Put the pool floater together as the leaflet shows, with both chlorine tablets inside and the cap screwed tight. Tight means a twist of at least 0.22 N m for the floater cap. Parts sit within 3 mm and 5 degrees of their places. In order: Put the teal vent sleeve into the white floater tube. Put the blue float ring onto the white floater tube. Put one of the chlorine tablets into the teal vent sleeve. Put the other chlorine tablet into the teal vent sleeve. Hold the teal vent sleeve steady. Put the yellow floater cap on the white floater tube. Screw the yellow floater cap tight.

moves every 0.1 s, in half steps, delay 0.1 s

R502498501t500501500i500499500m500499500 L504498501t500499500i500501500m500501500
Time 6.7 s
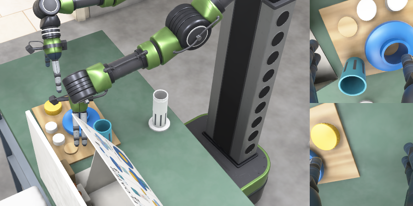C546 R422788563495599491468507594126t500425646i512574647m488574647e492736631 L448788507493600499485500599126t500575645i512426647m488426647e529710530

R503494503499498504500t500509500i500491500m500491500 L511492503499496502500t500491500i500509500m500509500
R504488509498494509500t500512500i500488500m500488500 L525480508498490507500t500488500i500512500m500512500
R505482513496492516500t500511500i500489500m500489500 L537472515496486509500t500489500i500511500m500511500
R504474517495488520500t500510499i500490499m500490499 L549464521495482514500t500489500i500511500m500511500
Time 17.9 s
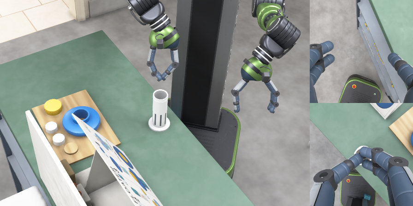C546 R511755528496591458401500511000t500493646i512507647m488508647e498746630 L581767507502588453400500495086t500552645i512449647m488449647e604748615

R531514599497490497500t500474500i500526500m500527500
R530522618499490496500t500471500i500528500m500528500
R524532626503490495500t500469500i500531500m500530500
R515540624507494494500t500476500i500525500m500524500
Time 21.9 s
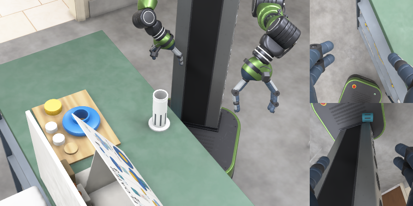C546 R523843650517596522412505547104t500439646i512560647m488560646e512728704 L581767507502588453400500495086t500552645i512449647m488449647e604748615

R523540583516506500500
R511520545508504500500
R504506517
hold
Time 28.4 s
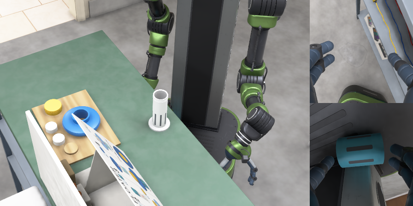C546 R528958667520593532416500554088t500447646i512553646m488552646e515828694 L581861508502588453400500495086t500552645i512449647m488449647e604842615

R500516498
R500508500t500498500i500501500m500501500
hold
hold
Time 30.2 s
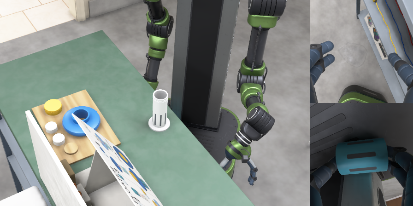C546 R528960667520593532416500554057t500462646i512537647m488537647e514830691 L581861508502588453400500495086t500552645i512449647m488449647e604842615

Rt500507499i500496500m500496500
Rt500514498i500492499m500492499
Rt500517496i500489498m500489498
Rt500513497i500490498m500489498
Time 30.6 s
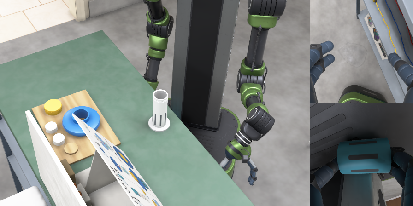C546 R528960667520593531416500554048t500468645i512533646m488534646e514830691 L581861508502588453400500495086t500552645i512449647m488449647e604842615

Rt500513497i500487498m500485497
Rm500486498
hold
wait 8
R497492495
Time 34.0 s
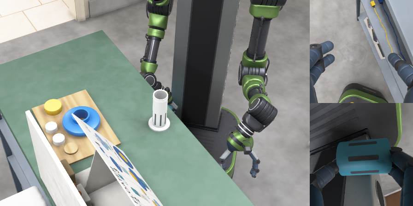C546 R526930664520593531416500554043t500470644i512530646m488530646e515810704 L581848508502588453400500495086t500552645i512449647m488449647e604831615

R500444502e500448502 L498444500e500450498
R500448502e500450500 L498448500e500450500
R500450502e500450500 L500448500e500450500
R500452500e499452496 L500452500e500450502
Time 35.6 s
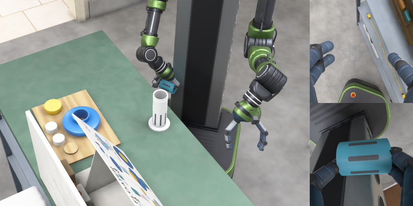C546 R526893664520593531416500554043t500470644i512530646m488530646e515774705 L581811507502588453400500495086t500552645i512449647m488449647e604795614

R500452500e500452498 L500452502e500450502
R500450500e500450500 L500450500e500450500
R500450500e500450498 L498450500e500450500
R500448500e500450500 L498448500e500450500
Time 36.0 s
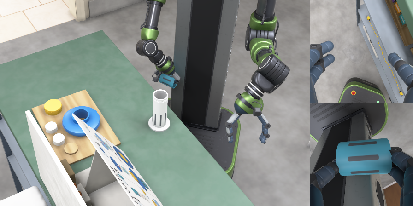C546 R526884664520593531416500554043t500470644i512530646m488530646e515765705 L581802507502588453400500495086t500552645i512449647m488449647e604786614

R500450502e500452498 L500450500e500450500
R500450500e500450500 L500450502e500450500
R500450502e500450500 L500450502e500450500
R500450500e498452499 L500450502e500450500
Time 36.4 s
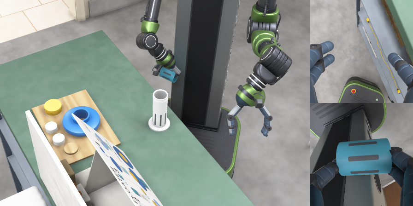C546 R526875664520593531416500554043t500470644i512530646m488530646e515756705 L581793508502588453400500495086t500552645i512449647m488449647e604777614

R500450500e498452499 L500450500e500450500
R500450500e500452498 L500450500e500450500
R500450500e500450498 L500450500e500450500
R500448502e500450500 L500448500e500450500
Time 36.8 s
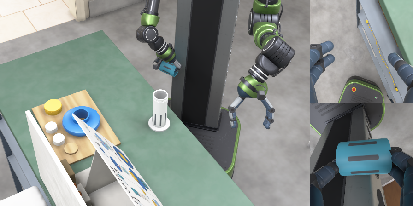C546 R526866664520593531416500554043t500470644i512530646m488530646e515747705 L581784507502588453400500495086t500552645i512449647m488449647e604768614

R500448502e500450500 L500448500e500450500
R500450502e500450500 L500448502e500450500
R500452500e500452498 L500450502e500450500
R500454500e499454496 L500454502e500450502
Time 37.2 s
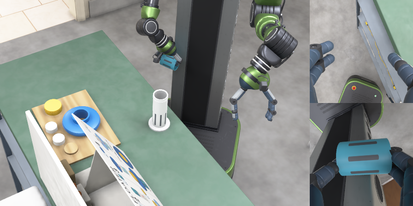C546 R526857664520593531416500554043t500470644i512530646m488530646e515738705 L581775507502588453400500495086t500552645i512449647m488449647e604759614

R500460500e496456493 L498460500e501450504
R500468500e496464493 L498468500e501458504
R500476500e499474494 L498476500e500470502
R500484500e500486498 L500486502e500484502
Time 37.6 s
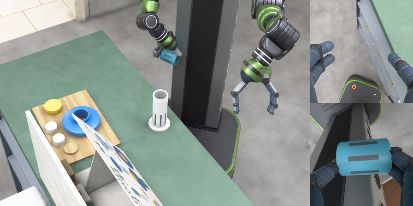C546 R526851664520593531416500554043t500470644i512530646m488530646e514730704 L581768507502588453400500495086t500552645i512449647m488449647e604750615

hold
hold
hold
R500498498
R496490483496498501500
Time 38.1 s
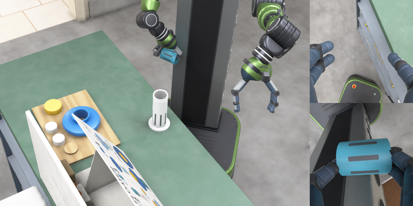C546 R526849664520593532416500554043t500470644i512530646m488530646e514728704 L581767508502588453400500495086t500552645i512449647m488449647e604748615

R488474453490494501500 L500498500
R479452417482490501500e484500504
R473428385473486501500
R471404367468484502500
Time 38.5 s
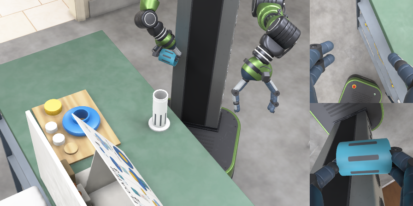C546 R524844654519595525414503550043t500470644i512530646m488530646e516728704 L581767508502588453400500495086t500552645i512449647m488449647e604748615

R473390367466484502500
R480386379468484504500
R486398403472486503500
R493422432478488501500
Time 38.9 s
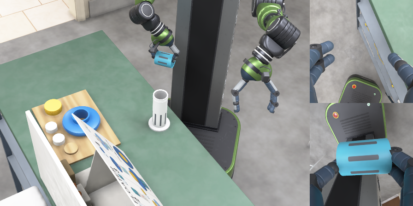C546 R519825630515599508409511540043t500470644i512530646m488530646e511728705 L581767507502588453400500495086t500552645i512449647m488449647e604748615

R495454464
R499480486
hold
hold
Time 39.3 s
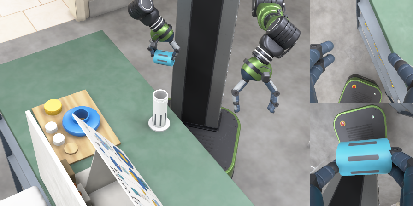C546 R518817623514599501407513535043t500470644i512530646m488530646e510728705 L581767507502588453400500495086t500552645i512449647m488449647e604748615

hold
R498474482494496501500
R495448462486492503500
R492422442481488505500
R490412435478486503500
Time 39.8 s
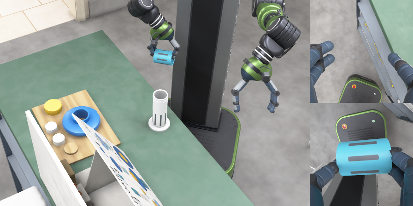C546 R518812619513599496406514532043t500470644i512530646m488530646e510728706 L581767507502588453400500495086t500552645i512449647m488449647e604748615

R488408427477484506500
R482410422477484506500
R478416419475484508500
R470422415475486508500
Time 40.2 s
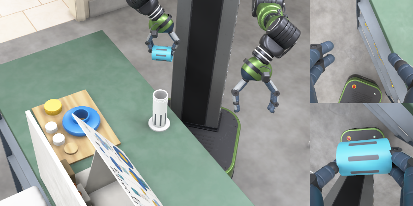C546 R515796606511598484403514521043t500470644i512530646m488530646e509730703 L581767507502588453400500495086t500552645i512449647m488449647e604748615

R462428415474488511500
R453436413476490510500
R441448414476492512500
R429458415479496514500
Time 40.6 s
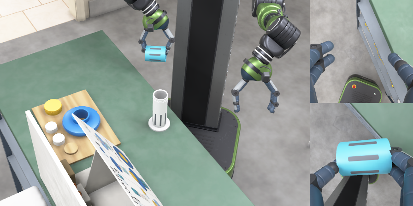C546 R508783590507595469401511511043t500470644i512530646m488530646e510736693 L581767507502588453400500495086t500552645i512449647m488449647e604748615

R416472422481500513500
R406486431484502512500
R398502445488506509500
R393516459492510508500
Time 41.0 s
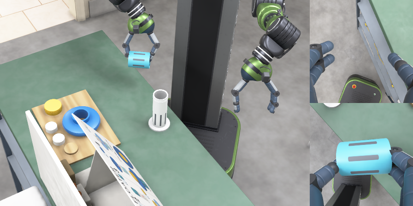C546 R493779575500591459401504510043t500470644i512530646m488530646e512742679 L581767507502588453400500495086t500552645i512449647m488449647e604748615

R393528477497514503500
R398538495498516500500
R409548508502518500500
R425556515502518500500
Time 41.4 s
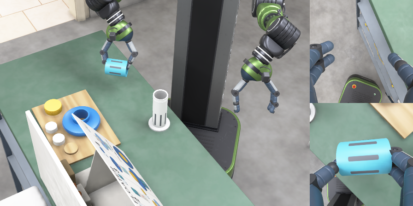C546 R473784571495590456402504518043t500470644i512530646m488530646e512745667 L581767507502588453400500495086t500552645i512449647m488449647e604748615

R450560513502512500500
R471562509
R489554505500504500500
R499544502
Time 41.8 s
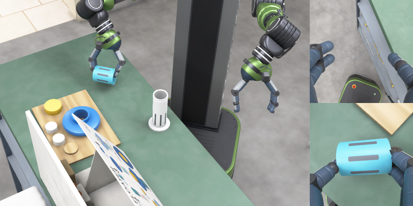C546 R465795573493590458403504524043t500470644i512530646m488530646e512746662 L581767507502588453400500495086t500552645i512449647m488449647e604748615

R500528502
R503518503 L500498502
R500508502
hold
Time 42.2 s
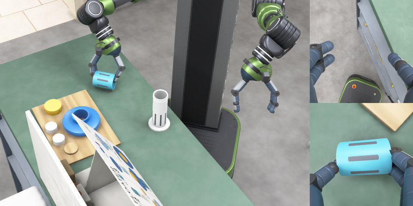C546 R464800573493590458403504525043t500470644i512530646m488530646e512746662 L581767507502588453400500495086t500552645i512449647m488449647e604748615

R500500502
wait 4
R501500504
hold
hold
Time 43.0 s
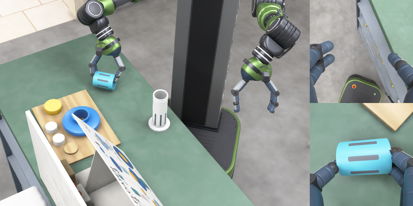C546 R465801573493590458403504525043t500470644i512530646m488530646e512746662 L581767507502588453400500495086t500552645i512449647m488449647e604748615

hold
Rt500509499i500492499m500491499
Rt500503500i500497500m500497500
R500502502t500499500i500501500m500501500
Rt500498500i500502500m500502500
Rt500498500i500503500m500503500
Rt500497500i500504500m500503500
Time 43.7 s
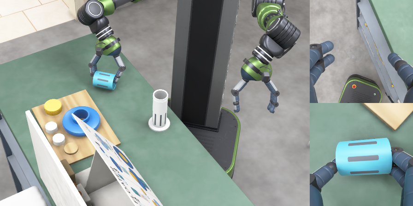C546 R465801573493590458403504525048t500467645i512532646m488533646e512746662 L581767507502588453400500495086t500552645i512449647m488449647e604748615

Rt500487500i500512500m500513500
Rt500478501i500520501m500520501
Rt500481501
hold
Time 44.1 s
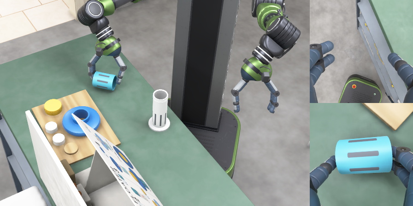C546 R465801573493590458403504525078t500452645i512546647m488547647e512746662 L581767507502588453400500495086t500552645i512449647m488449647e604748615

hold
Rt500499500
Ri500501500
hold
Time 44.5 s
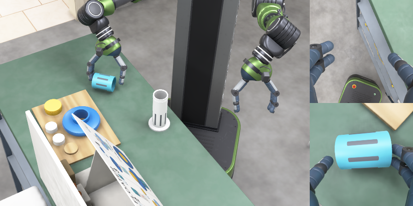C546 R465801573493590458403504525091t500445646i512553647m488553647e512746662 L581767507502588453400500495086t500552645i512449647m488449647e604748615

hold
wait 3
R499498502
hold
R497498503
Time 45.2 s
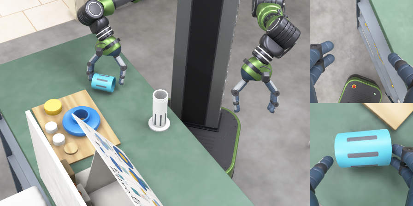C546 R464801573493590458403504525091t500445646i512553647m488554647e512746662 L581767507502588453400500495086t500552645i512449647m488449647e604748615

hold
R497500503
hold
hold
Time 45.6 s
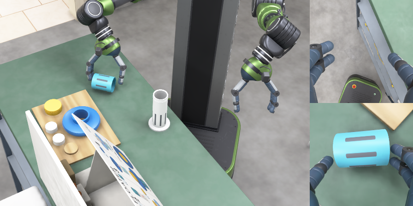C546 R464801573493590458403504525091t500445646i512553647m488554647e512746662 L581767507502588453400500495086t500552645i512449647m488449647e604748615

hold
R500464506502500500500t500502500i500498500m500498500
R499434511505504495500t500504500i500497500m500497500
R490424511512518483500t500502500i500498500m500498500
R484438508519532468500t500505500i500496500m500496500
